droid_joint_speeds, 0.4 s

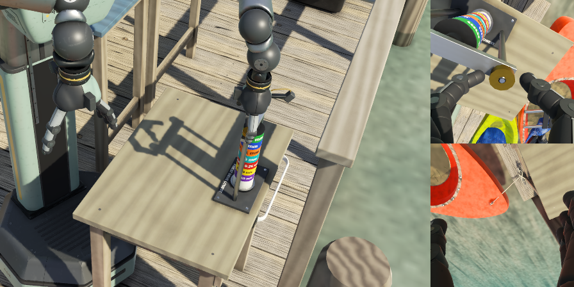R joints -39 141 55 108 -79 36 60, 497 -244 433, 0 0 -100, 0 100 0, 126, tips 0 -75 145, 23 74 147, 0 74 147, -23 74 147. L joints 112 24 -120 81 -73 23 -79, 615 182 286, 0 0 -100, 72 -69 0, 40, tips 0 29 145, 23 -97 133, 0 -28 146, -23 -97 134. Torso joints 791. Base. Camera 1297 -751 1334, -46 55 -70, 69 72 11

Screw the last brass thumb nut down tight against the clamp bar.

[0.00, 0.00, 0.00, 0.00, 0.00, 0.00, 0.00, 0.00, 0.000, 0.000, 0.000, 0.000, 0.000, 0.000, 0.000, 0.000, 0.000, 0.000, 0.000, 0.000, 0.01, 0.01, 0.00, 0.02, 0.02, -0.01, 2.03, 0.68, 0.000, 0.000, 0.000, 0.000, -0.003, -0.003, 0.000, 0.000, 0.000, 0.000, -0.002, -0.003, -0.001, 0.000, 0.000, 0.000]
